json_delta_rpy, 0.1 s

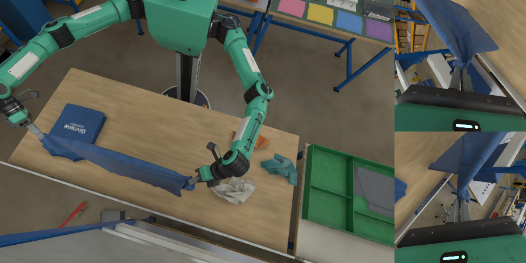R 847 -340 1316, 36 55 -75, 35 67 66, 4. L 844 298 1324, 36 -56 -75, -34 67 -66, 4. Base. Camera 963 287 2123, -38 -4 -93, -28 96 8

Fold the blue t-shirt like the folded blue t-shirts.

{"right": {"position": {"x": 17.2, "y": -0.2, "z": -4.4}, "rotation": {"roll": 0.1, "pitch": -1.7, "yaw": -1.1}, "grip": 0.04}, "left": {"position": {"x": 16.6, "y": -0.6, "z": -4.8}, "rotation": {"roll": 0.0, "pitch": -1.8, "yaw": 1.2}, "grip": 0.00}}
